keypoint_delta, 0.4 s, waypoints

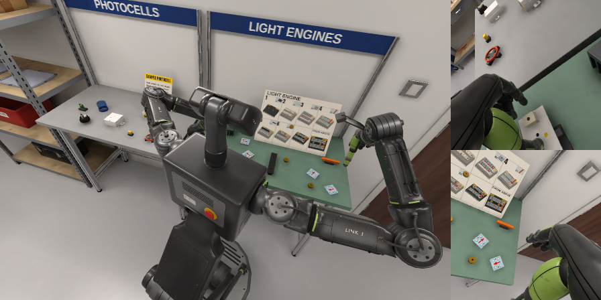R 473 523 535, -1 100 1, 56 0 83, 96, tips 15 -12 123, 21 106 124, 4 106 125, -13 107 122, -28 104 102. L -128 840 929, 0 100 0, 96 0 -29, 36, tips 15 -12 124, 15 -82 125, 6 -44 74, -10 -40 66, -21 -39 59. Base. Camera 870, 4 70 71, 100 -5 0

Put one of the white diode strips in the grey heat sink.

R500500501 L497498502508499497499501500t499501500i500500500m500500499r499500500l500500501
